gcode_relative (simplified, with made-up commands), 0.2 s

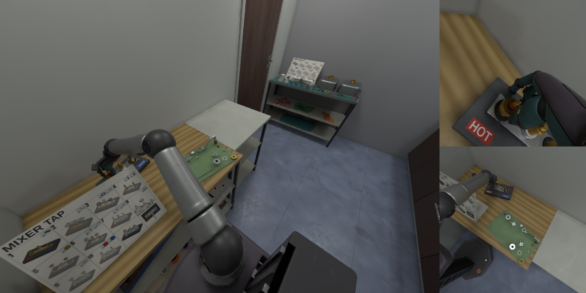R 774 87 79, -2 8 -100, 89 46 2, 12, tips 2 28 125, 27 64 126, 6 45 70, -10 41 63, -21 40 56. Base. Camera -4 90 756, 46 -56 -68, -77 -64 0

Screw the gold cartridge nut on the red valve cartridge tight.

G91 G1 X0.0 Y0.0 Z0.0 A0.0 B0.0 C0.0 S0.0
M100 (thumb) 3.4 -0.5 -1.9
M100 (index) -3.5 0.7 -0.4
